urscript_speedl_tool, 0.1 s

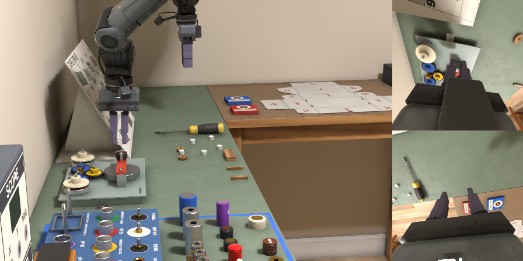R -34 344 2025, 0 100 0, -9 0 100, 46. L -194 439 1500, -4 100 0, 100 4 8, 14. Base. Camera 526, 0 27 96, 100 2 0

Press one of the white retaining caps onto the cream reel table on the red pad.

speedl(in_tool([0.000, 0.000, 0.000, 0.00, 0.00, 0.00]), a=5) # right
rq_move(131) # right
speedl(in_tool([-0.194, -0.103, -0.017, 0.00, 0.00, 0.00]), a=5) # left
rq_move(255) # left
set_base([0.000, 0.000, 0.00])
